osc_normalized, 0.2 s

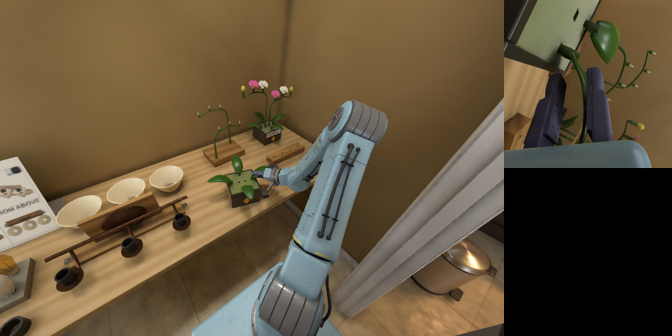R 503 -233 120, 86 40 -32, 3 58 81, 21. Camera 9 136 695, 61 -43 -66, -58 -82 0

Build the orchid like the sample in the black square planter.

[-0.004, -0.004, 0.006, 0.000, 0.000, 0.000, 0.40]
